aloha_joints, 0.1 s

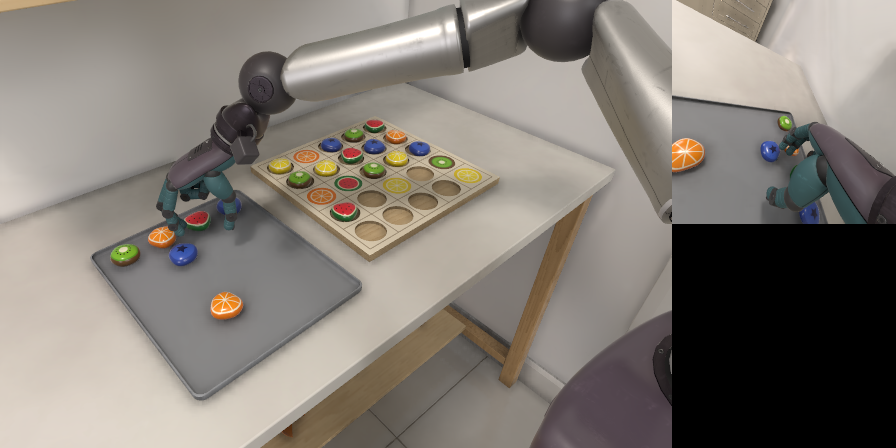R joints 14 69 66 73 -51 38 -18, 629 295 811, 0 0 -100, 46 89 0, 56, tips 14 11 125, 23 82 126, 6 82 126, -10 40 66, -22 39 60. Torso joints 572. Camera 53 424 1256, 66 -41 -62, -53 -85 0
[0.238, 1.204, 1.143, 1.282, -0.884, 0.668, -0.312, 0.58, 0.014, 0.011, 0.125, 0.023, 0.082, 0.126, 0.006, 0.082, 0.126, -0.010, 0.040, 0.066, -0.022, 0.039, 0.060, 0.572]

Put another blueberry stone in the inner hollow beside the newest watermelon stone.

[0.149, 1.295, 1.192, 1.148, -0.890, 0.745, -0.446, 0.58, 0.014, 0.012, 0.125, 0.023, 0.082, 0.126, 0.006, 0.082, 0.126, -0.010, 0.040, 0.065, -0.021, 0.039, 0.060, 0.573]
